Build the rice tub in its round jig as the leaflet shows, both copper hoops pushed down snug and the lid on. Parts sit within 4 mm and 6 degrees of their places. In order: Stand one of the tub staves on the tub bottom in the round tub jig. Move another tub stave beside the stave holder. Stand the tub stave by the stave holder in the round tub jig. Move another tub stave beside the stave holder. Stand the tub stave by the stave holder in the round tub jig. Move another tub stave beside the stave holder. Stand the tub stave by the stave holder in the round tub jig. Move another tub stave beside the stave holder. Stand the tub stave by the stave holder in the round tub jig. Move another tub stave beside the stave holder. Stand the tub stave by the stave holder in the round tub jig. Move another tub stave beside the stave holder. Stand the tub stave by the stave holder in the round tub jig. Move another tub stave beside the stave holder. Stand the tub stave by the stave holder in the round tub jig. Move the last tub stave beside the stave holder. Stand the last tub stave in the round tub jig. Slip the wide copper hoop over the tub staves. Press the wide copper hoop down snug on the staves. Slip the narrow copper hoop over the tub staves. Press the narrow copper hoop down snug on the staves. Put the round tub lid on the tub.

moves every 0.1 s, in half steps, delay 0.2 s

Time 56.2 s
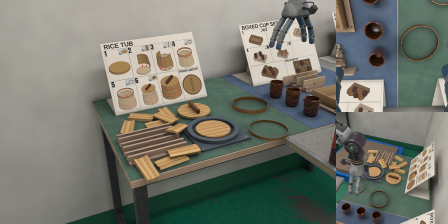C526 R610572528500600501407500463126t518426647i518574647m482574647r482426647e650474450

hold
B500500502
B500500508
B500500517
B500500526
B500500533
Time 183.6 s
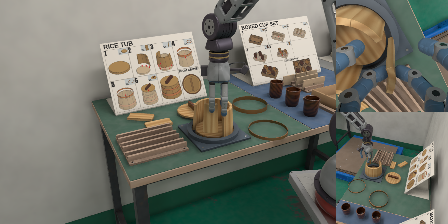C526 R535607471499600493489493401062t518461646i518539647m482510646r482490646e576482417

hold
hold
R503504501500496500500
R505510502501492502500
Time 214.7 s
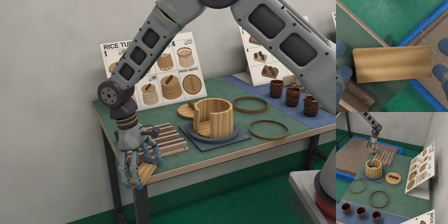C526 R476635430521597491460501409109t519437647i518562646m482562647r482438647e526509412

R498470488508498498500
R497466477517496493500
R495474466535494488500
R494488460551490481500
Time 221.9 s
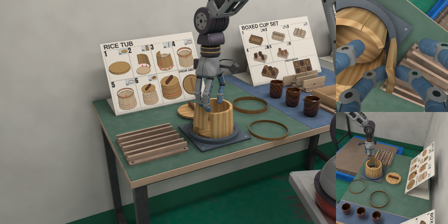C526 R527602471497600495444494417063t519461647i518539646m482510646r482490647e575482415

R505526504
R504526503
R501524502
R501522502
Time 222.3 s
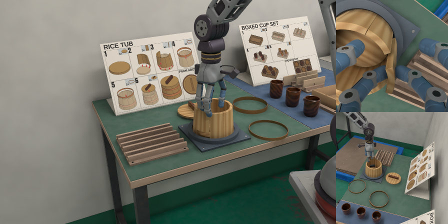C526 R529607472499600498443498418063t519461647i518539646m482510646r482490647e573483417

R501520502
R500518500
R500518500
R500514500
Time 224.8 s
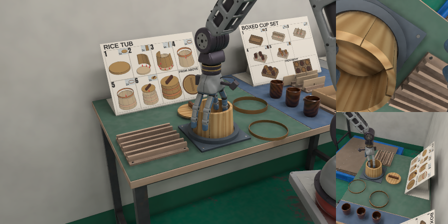C526 R529615472499600498443498418124t519430647i518570647m482576644r482421644e570485421

R524450537497492486500m500506497
R541446560495484473500r500497499
R554452580493476463500m500503499
R564466593493470454500
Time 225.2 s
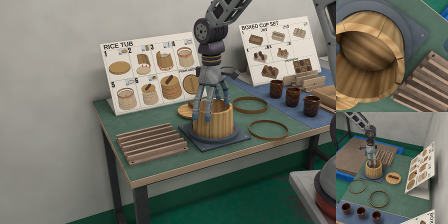C526 R532608476504600497445500416123t519431646i518569647m482585641r482414640e572484421

R568478597491468450500
R570494601490468448500
R571508602492468447500
R570524601492468447500
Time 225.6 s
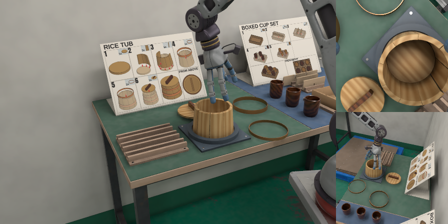C526 R546599495535593496465509407123t519431646i518569647m482588640r482412640e568491431

R568536597492468447500
R566552594492466447500
R565564587492466447500
R558576578493468449500
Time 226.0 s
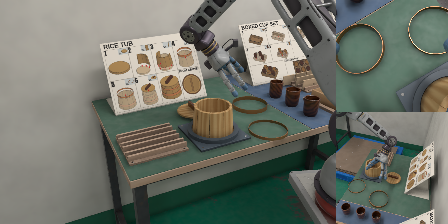C526 R562602517568574502491511401123t519431646i518569647m482588640r482412640e561505448

R550584566493470454500
R536576551495476466500
R525558534497484477500
R514532517
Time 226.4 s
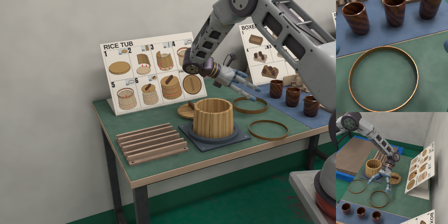C526 R575616534588546515516503401123t519431646i518569647m482588640r482412640e555525463

R505514504500496496500
hold
hold
R497506499
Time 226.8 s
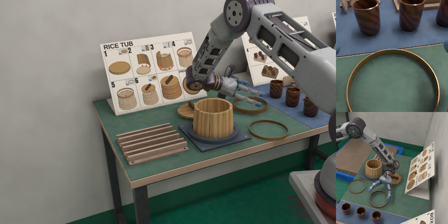C526 R579624539591536521523500403123t519431646i518569647m482588640r482412640e554534468

R497514499
R497522499
R497526499501500502500
R497528499
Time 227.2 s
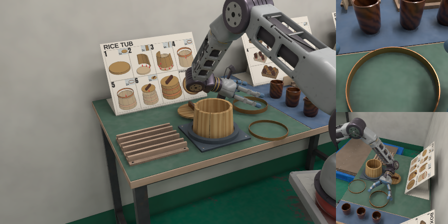C526 R578625539591536521523500403123t519431646i518569647m482588640r482412640e553535468

R497524499
R498518501
R500514500
hold
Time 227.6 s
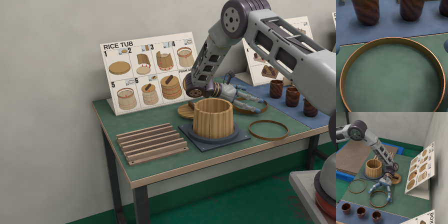C526 R578631539591537522523500403123t519431646i518569647m482588640r482412640e552539469

hold
hold
Rt500483494i500510497m500489506r500512506
Rt500477490i500516494m500492504r500509504
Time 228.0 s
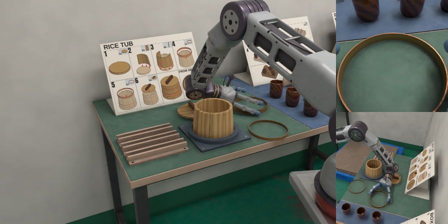C526 R578633539591537522523500403123t519431646i518569647m482588640r482412640e552540470

Ri500515494m500493503r500508504
Ri500513494m500496501r500506502
Ri500510494m500496501r500506501
Ri500507496m500495501r500505501
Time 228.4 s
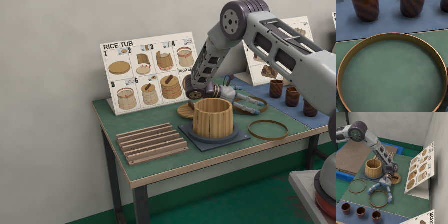C526 R578633539590537522523500403126t519409637i518584642m482579644r482421644e552540470

Rm500494501r500505501
Rm500493502r500508502
Rm500491502r500509502
Rm500487504
Rm500485504
Rm500486504r500509503
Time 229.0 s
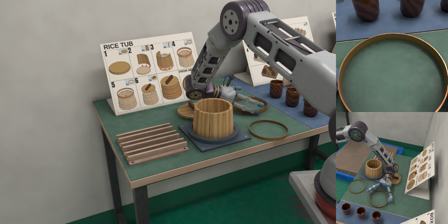C526 R578633539590537522523500403126t519408636i518593637m482577644r482425644e552540470

hold
R500492500
R500484500
R500478500
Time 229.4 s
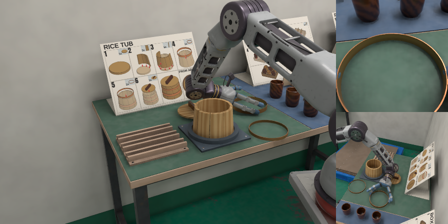C526 R578633539590537522523500403126t519408636i518593637m482575644r482423643e552540470

R500474500
R500474500
R500480500
R500490500
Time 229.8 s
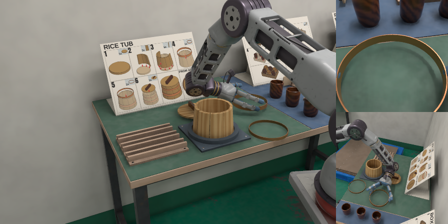C526 R578628539590537522523500403126t519408636i518593637m482575644r482423643e552537469

hold
hold
R491478491
R480452479
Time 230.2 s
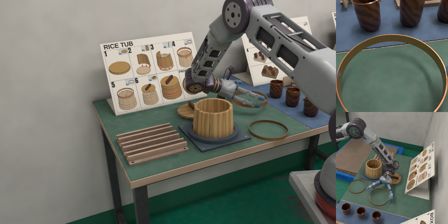C526 R578626539590537522523500403126t519408636i518593637m482575644r482423643e553535468

R467428463501500497500
R455416450
R442416434
R434426424
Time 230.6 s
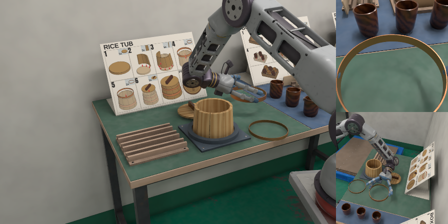C526 R574617535591536522523500403126t519408636i518593637m482575644r482423643e552528463

R426442417499502498500
R422456410
R418474408
R417488406499504498500
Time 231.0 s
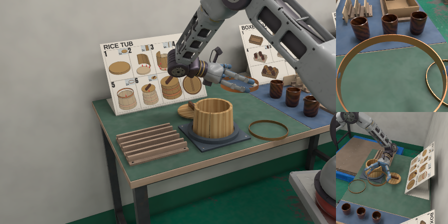C526 R560601519591536522524500403126t519408636i518593637m482575644r482423643e547516450

R418508408
R424520414499502498500
R440526430
R457524450499502498500
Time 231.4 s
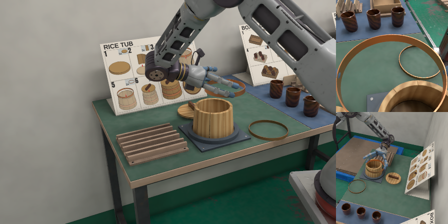C526 R542598498591535521522500403126t519408636i518593637m482575644r482423643e538513438

R478516476
R492506493
hold
hold
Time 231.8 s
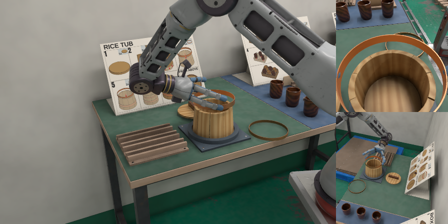C526 R533602487592534521522499402126t519408636i518593637m482575644r482423643e531516434

R500508500
R500516500
R500526500502500499500
R500534500
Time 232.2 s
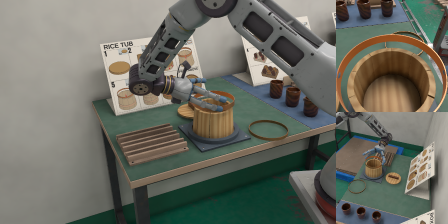C526 R533603487592534520522499402126t519408636i518593637m482575644r482423643e530517434

R500544500
R500548500
R500548500
R500546500
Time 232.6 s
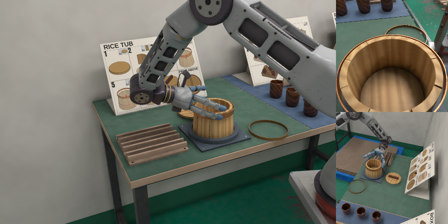C526 R533611487592533520522500402126t519408636i518593637m482575644r482423643e528521436

R500540500
R500534500
R502526499
R502520499
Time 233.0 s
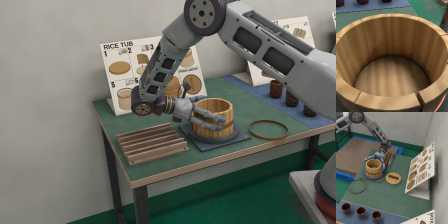C526 R533621487592533520522500402126t519408636i518593637m482575644r482423643e525528438

R500514500
R500510500
hold
hold
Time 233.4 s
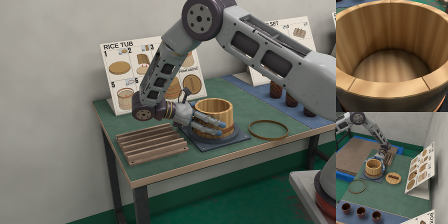C526 R533625487592533520522500402126t519408636i518593637m482575644r482423643e523531439

hold
Rm500510495r500492496
Rm500516492r500487494
Rm500519490r500484491
R500500500m500508497r500494497
Rm500497503r500503503
Rm500492506r500507506
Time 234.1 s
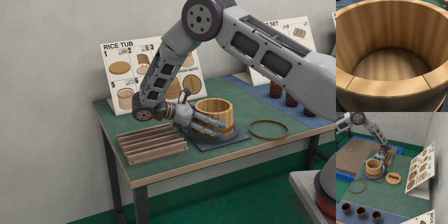C526 R533625487592534520522500402126t519408636i518593637m482588638r482412638e523531439

Rm500493505r500507505
hold
hold
R500490500m500499501
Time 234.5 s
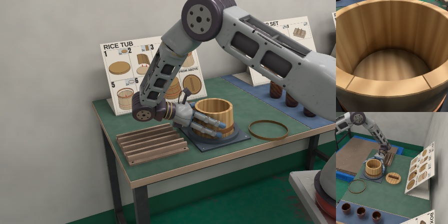C526 R533625487592534520522500402126t519408637i518593637m482585641r482415641e523531439

R500482500
R500478500
R500480500
R500486500
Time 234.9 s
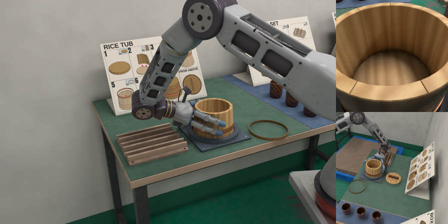C526 R533623487592534520522500402126t519408637i518593637m482583643r482417642e524530439

hold
hold
Rm500494502r500506503
Rr500510504
Rm500487505r500516506
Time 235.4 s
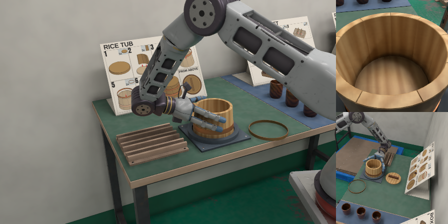C526 R533620487592534520522500402126t519408637i518593637m482583643r482417642e525528438

Rm500487504r500514504
Rm500487504r500517505
Rm500486504r500521506
Rm500481505r500521505
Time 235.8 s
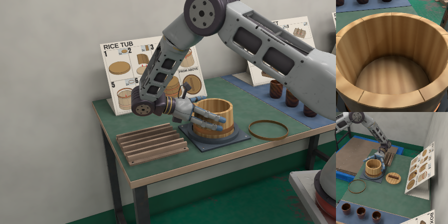C526 R533620487592534520522500402126t519408637i518593637m482574646r482426646e525528438

Rm500479505
Rr500520505
hold
Rm500480505
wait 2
R500504500
R500508500
R500510500
R500514500
R500514500
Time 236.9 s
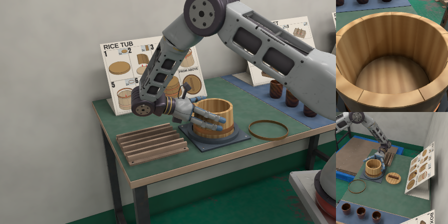C526 R533620487592533520522500402126t519408637i518593637m482572646r482427646e524528438

R502512499
R502512499
R502514499r500521505
hold
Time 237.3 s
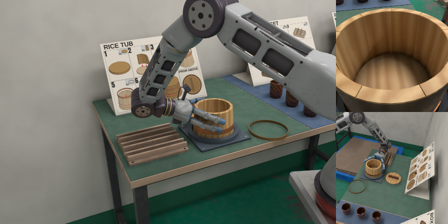C526 R532622487592533520522500402126t519408637i518593637m482573646r482427646e524529438

hold
Rm500497501r500505502
Rm500514494r500487494
Rm500519490r500481490
Rm500519489r500481489
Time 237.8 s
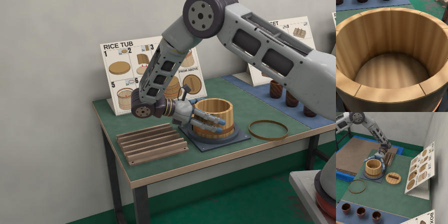C526 R532622487592533520521500402126t519408637i518593637m482573646r482426646e524529439

Rm500510494r500488493
Rm500501500r500500501
Rm500496503r500505504
Rr500507505
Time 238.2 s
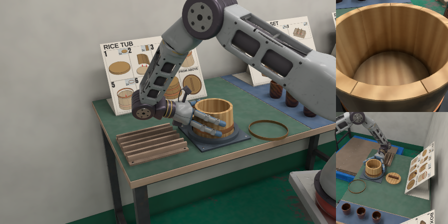C526 R533623487592534520522500402126t519408636i518593637m482592636r482406635e524530439

Rm500497502
hold
Rm500499501
hold
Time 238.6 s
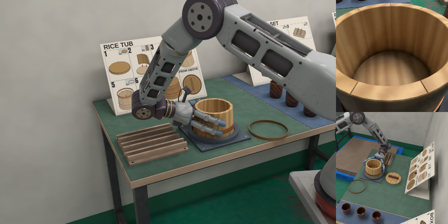C526 R533623487592534520522500402126t519408636i518593637m482588639r482412640e524530439

R500498500
R500488500
R501472502
R504442503501502502500
R510416501501508502500
R523396501501518506500
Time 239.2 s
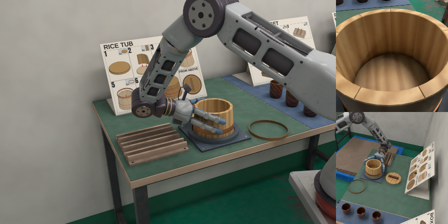C526 R533620487592533520522500402126t519408636i518593637m482588640r482412640e525528438

R538388502502526508500
R561390503503532510500
R579408503503536510500
R599440503501538511500
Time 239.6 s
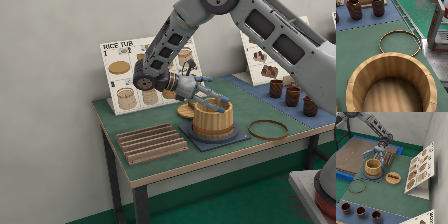C526 R538599487592538510510502401126t519408636i518593637m482588640r482412640e535514436

R611476504501538511500
R614516505503538510500
R606552502503538510500
R588584503501538511500
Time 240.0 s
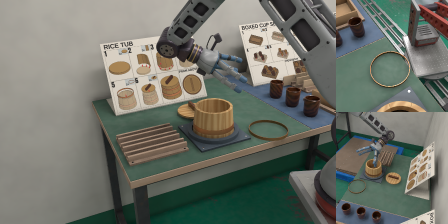C526 R558586487588545486482503402126t519408636i518593637m482588640r482412640e553502438

R570602503502538512500
R549614503504536512500
R535612502504532512500
R519596501502524508500
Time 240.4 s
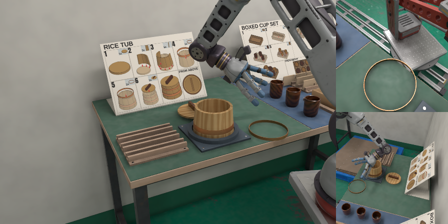C526 R578603487576553462455502411126t519408636i518593637m482588640r482412640e563506450

R510570501503516505500
R504538500502508504500
hold
hold
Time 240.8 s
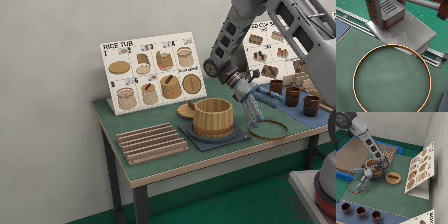C526 R582623487565557450439500421126t519408636i518593637m482588640r482412640e566516462

hold
R498510501
R499520503
R499530503
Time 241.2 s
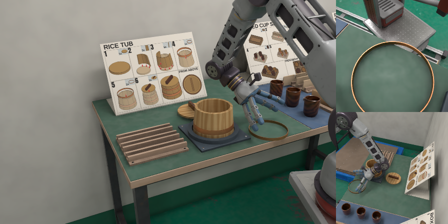C526 R583625487564558449438500422126t519408636i518593637m482588640r482412640e566517462

R498532501
R498528501
R500520500503502501500
hold
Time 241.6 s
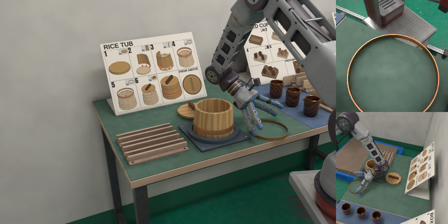C526 R582631487564558449438500422126t519408636i518593637m482588640r482412640e565521465

R500504500500500500500
R500500500
hold
Rm500495503r500505503
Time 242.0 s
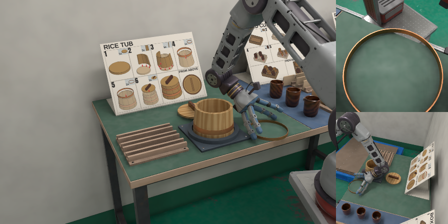C526 R582633487563558449437500422126t519408636i518593637m482588640r482412640e565522466

Rm500489505r500510505
Rr500509504
Rm500492503r500507503
Rm500493502r500506502
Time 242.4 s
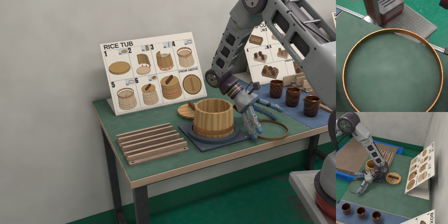C526 R582633487563558449437500422126t519408636i518593637m482584642r482416642e565522466

Rm500493501r500506501
Rm500493501
Rm500493501r500505501
Rm500490502r500508501
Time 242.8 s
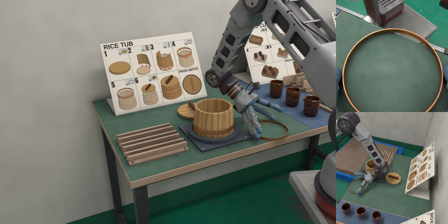C526 R582633487563558449437500422126t519408636i518593637m482573646r482425646e565522466

Rm500488502r500510502
Rm500485503
Rm500484504
hold
R500498500m500486503r500511504
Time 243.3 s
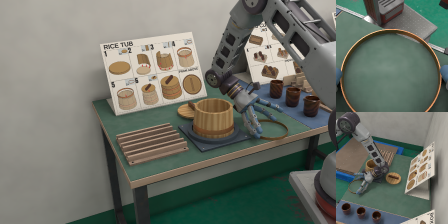C526 R582633487563558449437500422126t519408637i518593637m482570645r482425644e565522466

R500492500
R500486500
R500478500
R500474500
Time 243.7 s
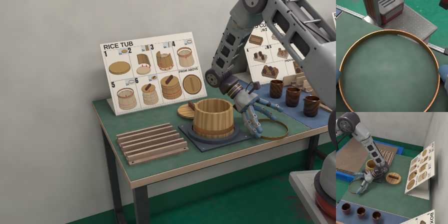C526 R582633487563558449437500422126t519408637i518593637m482568646r482423643e565522466

R500474500
R500480500
R500490500
hold
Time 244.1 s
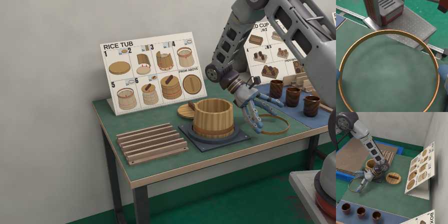C526 R582628487563558449437500422126t519408637i518593637m482568646r482423643e566519464

hold
R494474501500506500500
R485446501500514500500
R470420503500530500500
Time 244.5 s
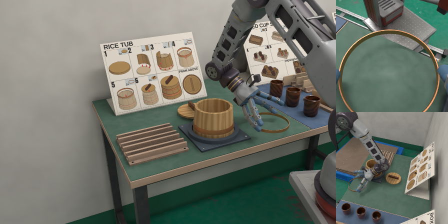C526 R582626487563558449437500422126t519408637i518593637m482568646r482423643e566518463

R450408504497544499500
R428412505497552499500
R408428506497558499500
R392446506496560500500
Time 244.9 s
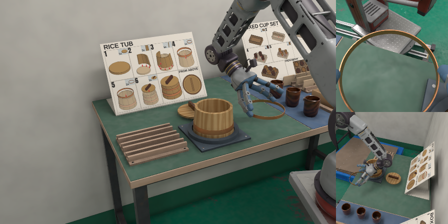C526 R575611487552558437423500437126t519408637i518592637m482568646r482423643e569513460

R384466504496560500500
R383492502496558500500
R390510503498554501500
R413524504498542501500
